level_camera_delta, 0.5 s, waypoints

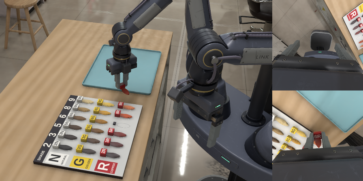R -30 826 1157, 0 100 1, 85 -1 53, 23. L 163 595 656, 0 100 0, -59 0 81, 110. Camera 1748, 2 59 80, 100 -3 0

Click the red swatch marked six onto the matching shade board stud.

R485506372499426500477 L500500500
